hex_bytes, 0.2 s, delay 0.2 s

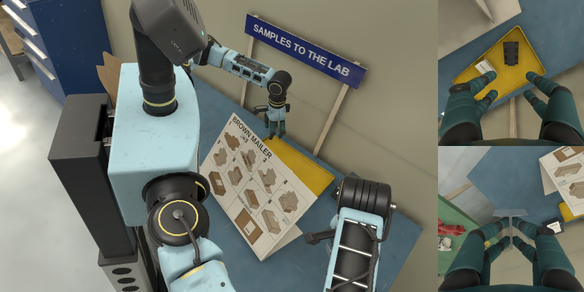R 308 592 256, 27 96 4, -15 0 99, 0, tips 19 -8 131, 19 7 131, -19 8 131, -19 -7 131. L 260 782 816, 11 99 1, -13 0 99, 46, tips 18 31 131, 19 -31 131, -19 -31 131, -19 31 131. Base. Camera 956, 4 73 68, 100 -6 0

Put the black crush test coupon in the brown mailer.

800800800800800800FF68008008008008008008008008008008008008178019838028487DA963800800800800800800800800800800800800800800800
